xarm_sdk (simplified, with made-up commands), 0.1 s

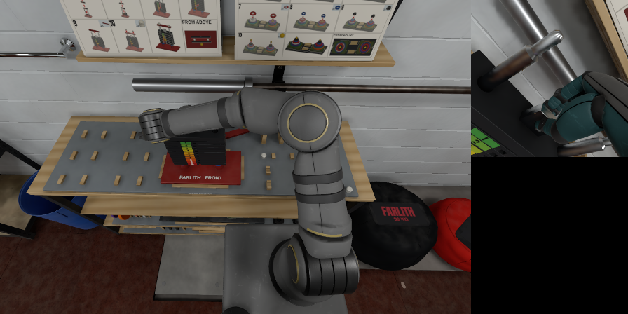R 457 298 273, 18 -19 -97, 97 -12 20, 0, tips 12 34 103, 18 43 104, 7 49 106. Base. Head 0 57. Camera 15 166 786, 54 0 -84, 0 -100 1
arm.set_servo_cartesian([457.4, 298.4, 272.8, 168.2, 9.5, 81.0])
arm.set_gripper_position(0)
arm.move_thumb(12.3, 34.0, 103.2)
arm.move_index(17.7, 43.2, 103.9)
arm.move_middle(7.1, 48.8, 106.1)
base.move(0.0, 0.0, 0.0)
head.move(0.1, 57.2)

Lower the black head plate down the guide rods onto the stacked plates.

arm.set_servo_cartesian([458.9, 300.0, 276.9, 168.0, 9.3, 81.0])
arm.move_thumb(18.2, 67.8, 81.8)
arm.move_index(16.0, 22.9, 91.4)
arm.move_middle(4.4, 33.9, 97.5)
base.move(-0.1, 0.0, 0.0)
